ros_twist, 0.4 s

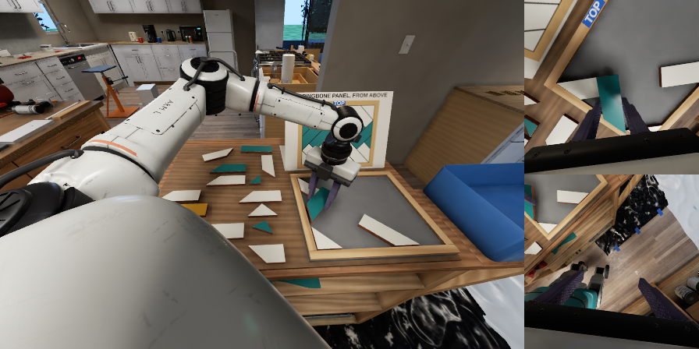R 299 -222 308, 0 0 -100, 0 -100 0, 128. L 512 195 57, 0 0 -100, 6 -100 0, 47. Base. Head 46 42. Camera 128 60 493, 52 53 -67, 72 -70 0

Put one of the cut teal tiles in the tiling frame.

right_twist: {linear: {x: 0.000, y: 0.000, z: 0.000}, angular: {x: 0.00, y: 0.00, z: 0.00}}
right_gripper: {position: 0.128}
left_twist: {linear: {x: 0.000, y: -0.003, z: -0.028}, angular: {x: 0.00, y: 0.00, z: 0.02}}
left_gripper: {position: 0.037}
cmd_vel: {linear: {x: 0.000, y: 0.000}, angular: {z: 0.000}}
head: {pan: 0.00, tilt: 0.00}
